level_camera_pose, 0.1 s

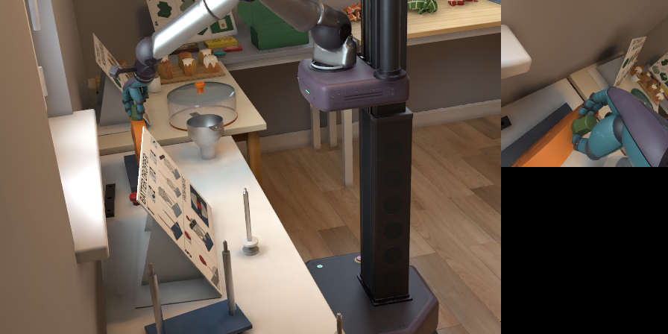R -392 706 1954, 0 100 0, -58 0 81, 33, tips 16 25 124, 23 73 125, 6 72 124, -10 40 65, -21 39 59. Base. Camera 1668, -3 42 91, 100 8 0
R402676739500600500442500581033t500500500i500500500m500500500r500500500l500500500 B500500500

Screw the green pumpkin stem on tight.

R402677739499600500439499579033t499495501i501500500m500501501r500500501l500500501
